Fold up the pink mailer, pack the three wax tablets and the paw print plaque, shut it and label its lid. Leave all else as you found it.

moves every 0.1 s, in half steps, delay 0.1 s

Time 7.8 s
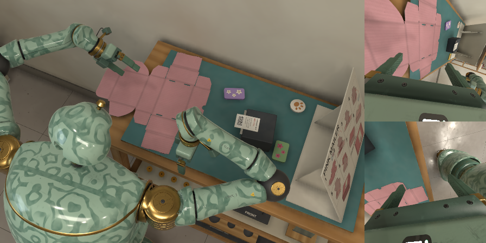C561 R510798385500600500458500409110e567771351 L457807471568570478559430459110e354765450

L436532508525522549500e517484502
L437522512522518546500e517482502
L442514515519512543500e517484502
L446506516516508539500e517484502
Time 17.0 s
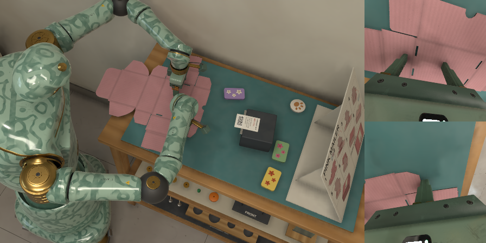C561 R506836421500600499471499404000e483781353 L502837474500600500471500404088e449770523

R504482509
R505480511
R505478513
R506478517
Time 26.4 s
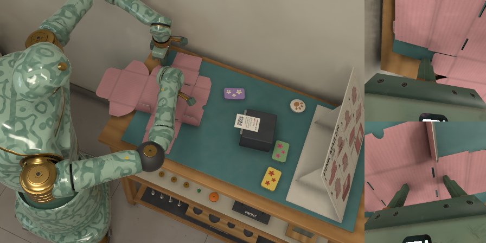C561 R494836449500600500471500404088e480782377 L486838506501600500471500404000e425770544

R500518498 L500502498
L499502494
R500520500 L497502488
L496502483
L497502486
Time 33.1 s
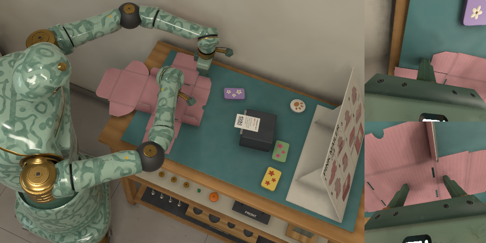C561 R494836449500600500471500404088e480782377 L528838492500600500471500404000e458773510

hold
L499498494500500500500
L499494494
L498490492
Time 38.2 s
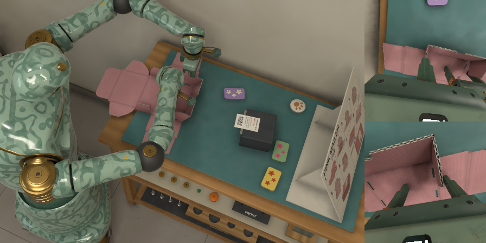C561 R494836449500600500471500404088e480782377 L514820478502600500471501404000e453761517

L466524511
L473524509
L483522506
hold
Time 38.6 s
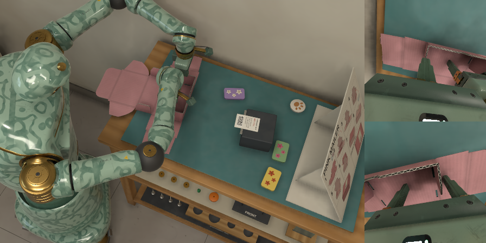C561 R494836449500600500471500404088e480782377 L507822480502600500471501404000e448762523

L512508499
L531496492
L547492488
L554492484
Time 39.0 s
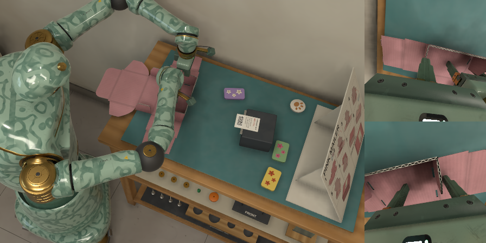C561 R494836449500600500471500404088e480782377 L510821479501600500471500404000e450762522

L552488485
L546486486
L529490493
hold
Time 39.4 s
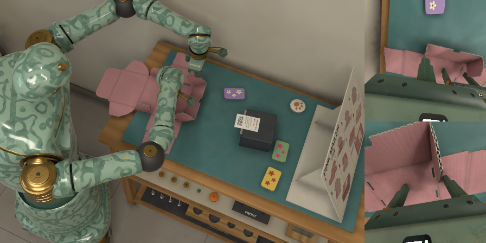C561 R494836449500600500471500404088e480782377 L520818476500600500471500404000e456761512

hold
hold
hold
L479488507500484500540
L456478513498462499540
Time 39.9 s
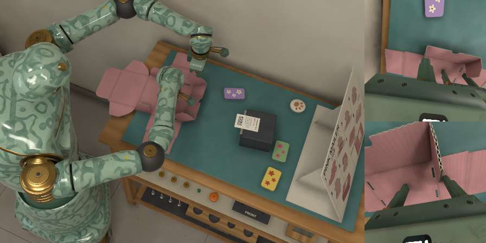C561 R494836449500600500471500404088e480782377 L521818476500600500471500404000e456760511

L437482520495434497540
L429496522495410495540
L425506523493398496540
L425508521491396496536
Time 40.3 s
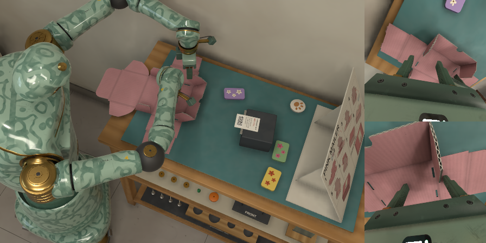C561 R494836449500600500471500404088e480782377 L509814480504600499513499401072e448760523

L425510521489396499500
L425512521489398499500
L429522522489404499500
L435532520489416499500
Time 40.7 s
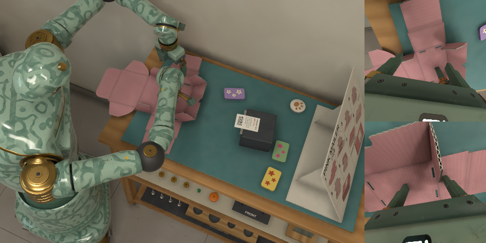C561 R494836449500600500471500404088e480782377 L494816484508600498576492436108e436765536

L452550514494450501500
L469562510497480503500
L498552500
L519528495
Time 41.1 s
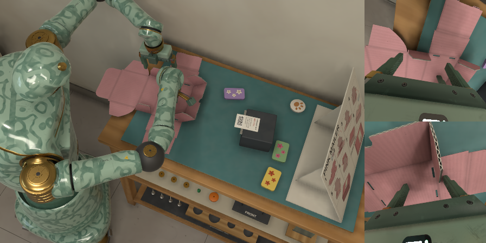C561 R494836449500600500471500404088e480782377 L483825488510599497595489471108e428772542

L523504492
L517490496
L517482496
L521480495
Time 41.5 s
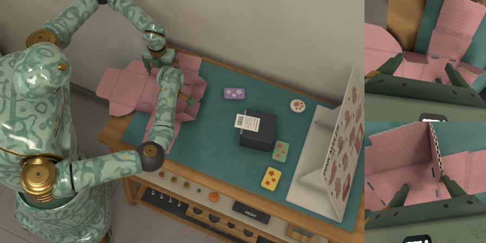C561 R494836449500600500471500404088e480782377 L486827487510599497595490471108e430773541

L527480493
L533480492
L539484490
L543488489
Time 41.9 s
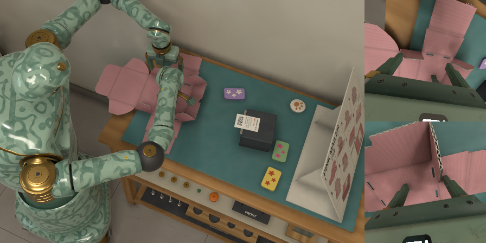C561 R494836449500600500471500404088e480782377 L490823485508600497595491471110e434770538

L547496488
L549502488
L545510489
L541516490
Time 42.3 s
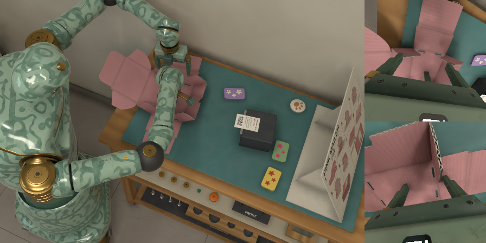C561 R494836449500600500471500404088e480782377 L498819483507600497595492471109e440768533

L537520493
L533524494
L526526496
L522528497499500494500
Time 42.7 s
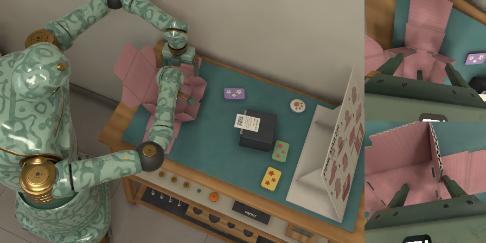C561 R494836449500600500471500404088e480782377 L504819481507600498595493471108e444768529

L518532500500500500500
L516536500501500506500
L509534502501500504500
L499530504500500498494
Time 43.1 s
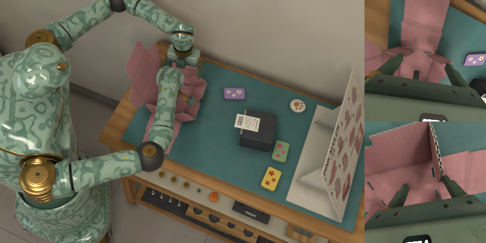C561 R494836449500600500471500404088e480782377 L507820480502600499596497471107e448768525

L490526509498500490500
L482524509496500491483
L482526509496500493500
L485526508497502497490
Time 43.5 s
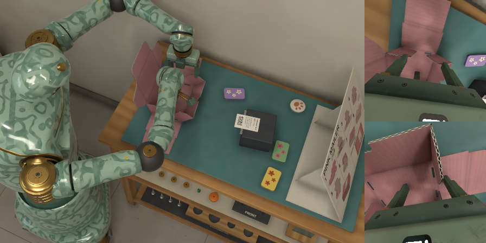C561 R494836449500600500471500404088e480782377 L506820481505600499596495471083e447768527

L485530506500500498500
L485528506500500502491
L484530504500500506500
L486530503500500510492
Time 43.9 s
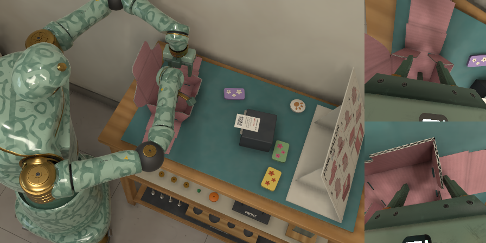C561 R494836449500600500471500404088e480782377 L503821481505600499596495471061e445768528

L486532503503500514500
L488530503504500516494
L492530502500500508500
L496528501498500500495
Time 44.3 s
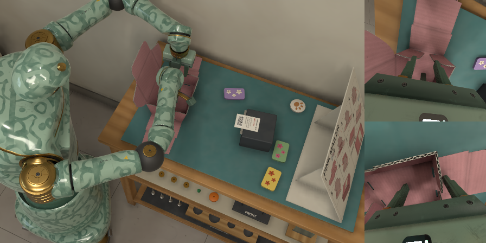C561 R494836449500600500471500404088e480782377 L501821482496600502595504471045e446767526

hold
L499524502
hold
hold
L500506502498498499511
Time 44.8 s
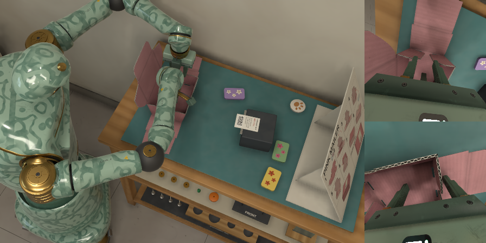C561 R494836449500600500471500404088e480782377 L501822482496600502595504470039e446767526

L502488501498498499540
L499472502499500496540
L493464504499500494512
L492470502
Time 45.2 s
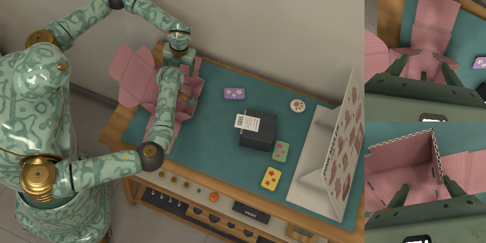C561 R494836449500600500471500404088e480782377 L501818482498600501596502471087e446766527

L493488504497500497518
L472510511495500489500
L451522518493500481500
L462528514496500484500
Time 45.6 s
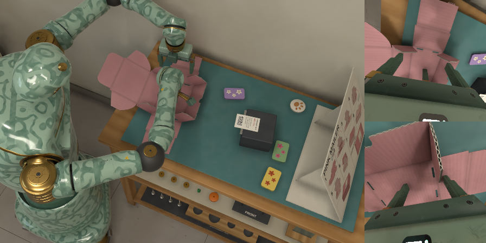C561 R494836449500600500471500404088e480782377 L498815483503600499596497471108e441765531

L496530501499500494500
L529522491e517502487
L547510488
L549508488
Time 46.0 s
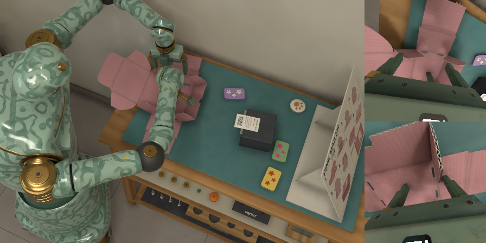C561 R494836449500600500471500404088e480782377 L495820484510599497595490471109e437769536

L543514489
L535520493
L532524494
L528526495
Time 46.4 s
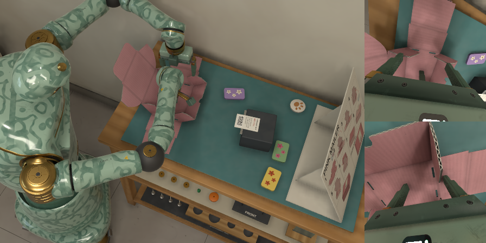C561 R494836449500600500471500404088e480782377 L502819482508600498595492471108e443767530

L522528499
L518532500500500500500
L517536502501500506500
L511534503501500504500
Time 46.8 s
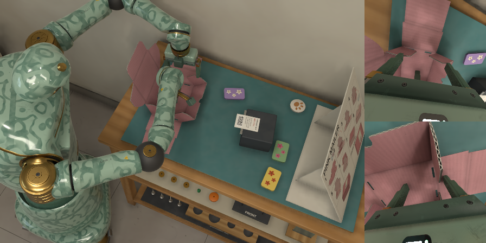C561 R494836449500600500471500404088e480782377 L506820480506600499596494471107e446767527

L501530506500500498494
L494526508498500492500
L489526507496502491484
L487526507496502493500
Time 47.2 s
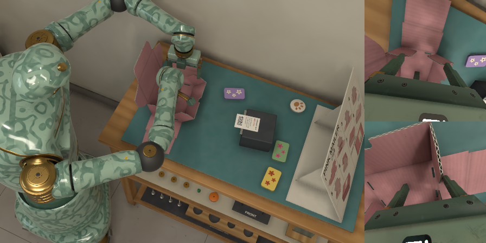C561 R494836449500600500471500404088e480782377 L506820480502600500596498471100e448767525

L487526507497500497490
L487528507
L487528505500500502490
L484530504501500506500
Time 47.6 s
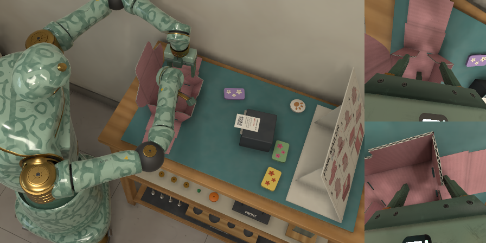C561 R494836449500600500471500404088e480782377 L504820481505600499596495471078e445767528

L486528503502500508492
L486530503500500510500
L490528502500500510494
L494530501499500504500
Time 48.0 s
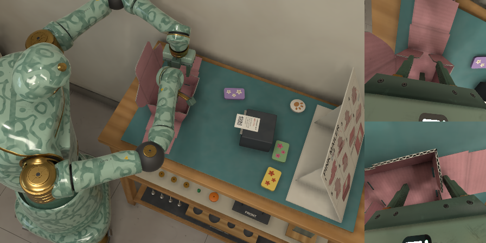C561 R494836449500600500471500404088e480782377 L502821482500600501596501471058e446767527

L498528500497500497495
L498526500
hold
hold
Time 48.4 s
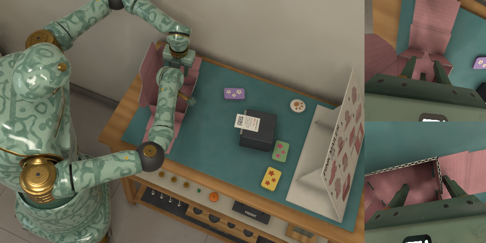C561 R494836449500600500471500404088e480782377 L501822482499600501595501470045e446767527

L498506500500498500505
L500490500500498500540
L496472501498500499540
L492462502
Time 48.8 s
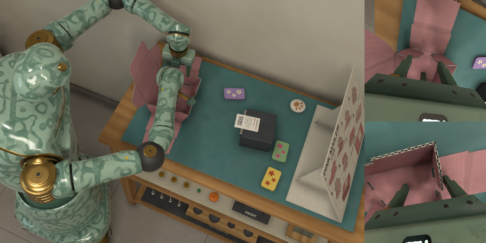C561 R494836449500600500471500404088e480782377 L501820482499600501596501471080e446766527

L493468504
L493490504499500496518
L474510511497500488500
L455520517493500481500
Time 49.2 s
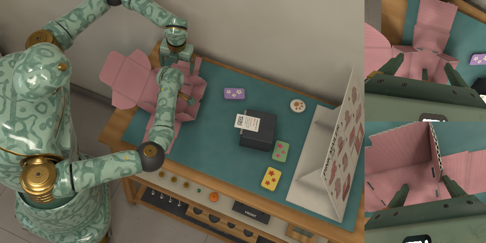C561 R494836449500600500471500404088e480782377 L499814482501600500596499470108e443764529

L467528515494500485500
L499532502
L529524491
L544508487
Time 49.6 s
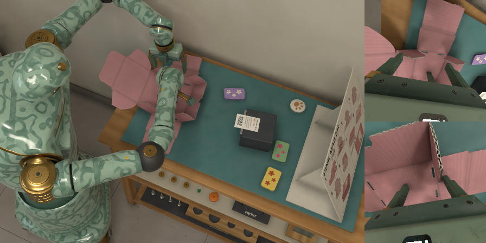C561 R494836449500600500471500404088e480782377 L494819485511599497595489471108e436769537

L549508488
L543514489
L535520491
L532522494
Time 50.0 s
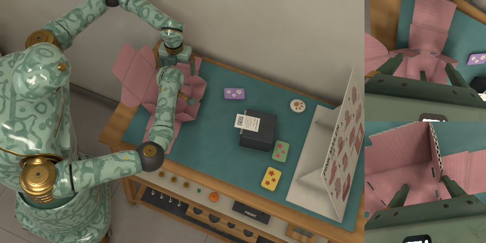C561 R494836449500600500471500404088e480782377 L501819482508600498595492471109e442767531

L528524495
L524526496499498494500
L520532499500498500500
L516534500501500506500
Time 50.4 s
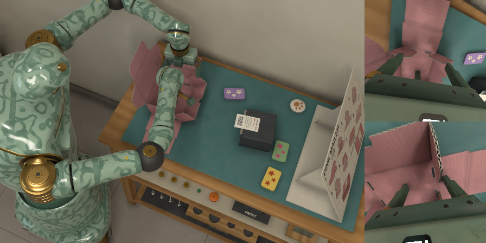C561 R494836449500600500471500404088e480782377 L506819480507600498595492471108e446767527

L509532502501500506500
L499530504500500498494
L493526506498500492500
L489524507496500491486
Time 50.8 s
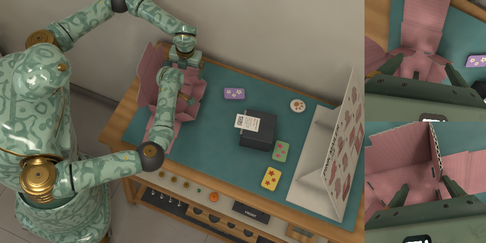C561 R494836449500600500471500404088e480782377 L507821480501600500596499471104e449767524

L489526507
L485526508497500495490
L485528508500500498500
L487530505500500502491
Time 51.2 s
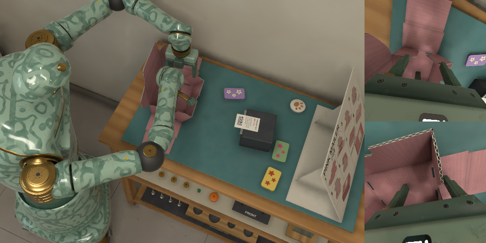C561 R494836449500600500471500404088e480782377 L505820481505600499595495471077e446768527

L487532505501500506500
L486530503500500508492
L488532503500498510500
L490530500502498510494
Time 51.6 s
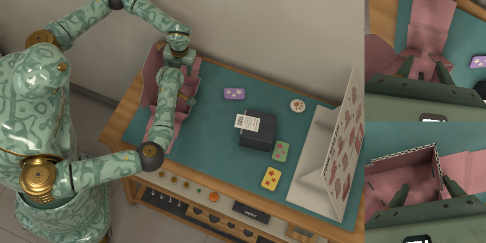C561 R494836449500600500471500404088e480782377 L503821482501600500596499470058e446767528

L494530500501500504500
L496528501498500499495
hold
L499524502
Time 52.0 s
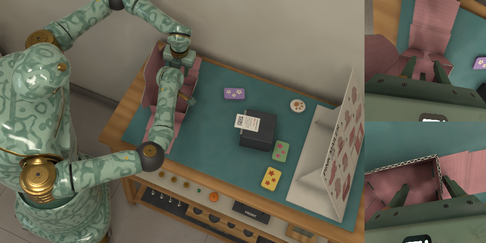C561 R494836449500600500471500404088e480782377 L502821481499600501595501470045e446767527

hold
hold
L497526503500500502494
L495526503501500506488
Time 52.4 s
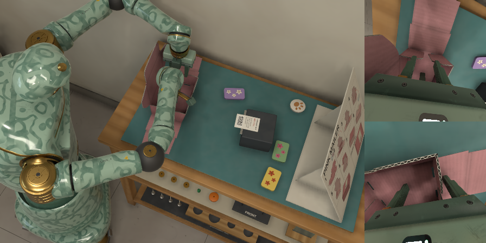C561 R494836449500600500471500404088e480782377 L502821481499600501596501471045e446767527

L495524503500500508500
L495522503500498508496
L495522503502498508500
L497522503502500508500
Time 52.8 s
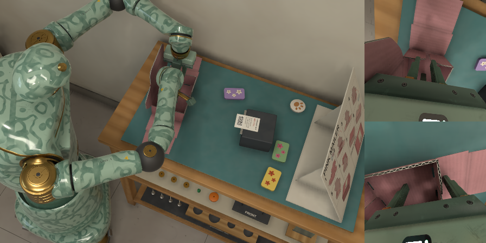C561 R494836449500600500471500404088e480782377 L501822482495600502595505471027e447767526

L497522503
L497522505501500504500
L497522505501500504500
hold
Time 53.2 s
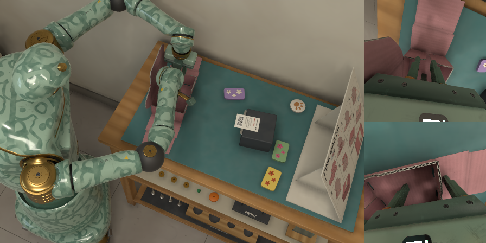C561 R494836449500600500471500404088e480782377 L501822482492600503595508471027e448766525

hold
L497522505502500510500
L497524505504500517496
L497524505504500517500
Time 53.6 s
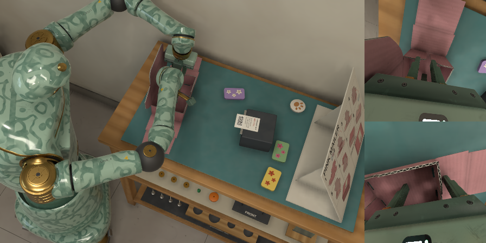C561 R494836449500600500471500404088e480782377 L501822482490599504595511471027e449766524

L499524504503500514494
L497522503502500510500
hold
hold
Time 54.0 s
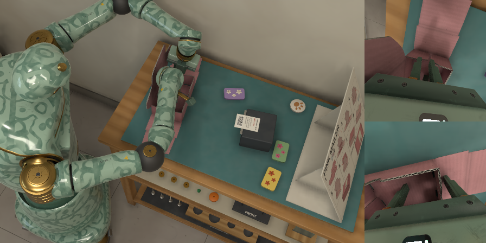C561 R494836449500600500471500404088e480782377 L500823482480598506593521471019e452765520

hold
L502502501
hold
hold
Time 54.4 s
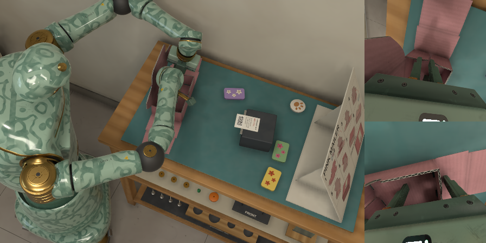C561 R494836449500600500471500404088e480782377 L500823482479598507593522471020e452765519

hold
L502502500
hold
hold
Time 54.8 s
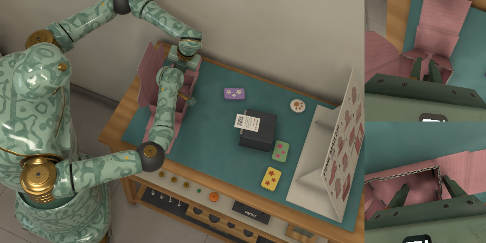C561 R494836449500600500471500404088e480782377 L500823482479598507593522471020e452764519

hold
hold
L502500500
hold
hold
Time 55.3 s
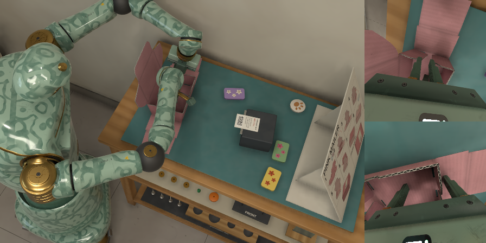C561 R494836449500600500471500404088e480782377 L500822482479598506593522471019e452764519

L500504502
L500504502500500500503
R500512500 L499512502501500504500
R500500500500500500476 L497522505501500506500
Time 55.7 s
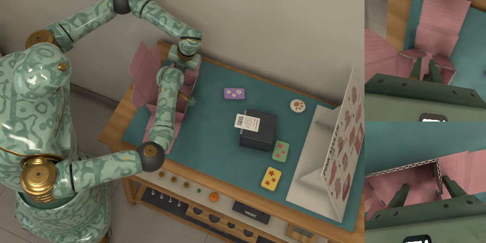C561 R494836449500600500471500404088e480782377 L500822482479598506593521471022e452764519

R494490491502500510500 L497526505501500506500
R483482482507500521460 L497526505501500504500
R475484475510500531462
R472492478508500533500
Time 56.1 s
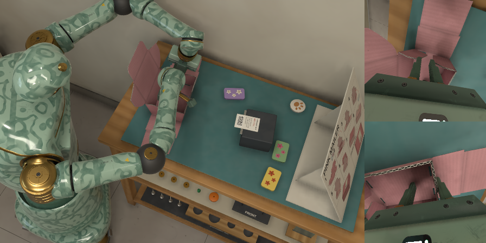C561 R493834446493600502471500404035e481782374 L500822482477597507593525472021e453764518

R478498487508500533500
R488500495508500531500
R498500500505500521500
R500500502502500510500
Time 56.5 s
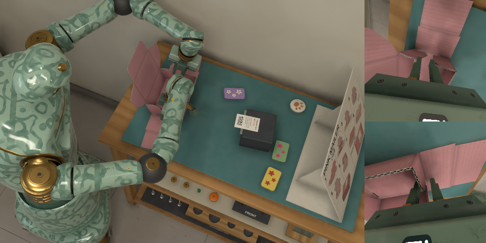C561 R488832443471595509471500404026e481785369 L500822482476597508593525472021e453764518

hold
R500502502500500500474
hold
hold
